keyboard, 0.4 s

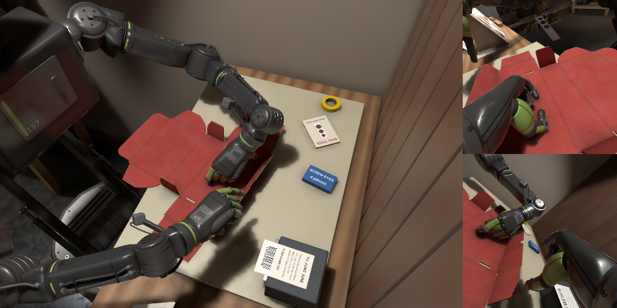R -29 781 394, 47 83 30, 50 -53 69, 57, tips 15 -3 124, 15 96 126, 6 43 74, -10 40 66, -22 39 60. L -74 884 577, -35 91 23, 55 0 83, 13, tips 17 -27 105, 17 -67 108, 6 -43 75, -10 -40 66, -22 -39 60. Base. Camera 895, -3 81 58, 100 3 0

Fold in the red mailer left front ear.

R> a4 f40 w1 x1 L> x1
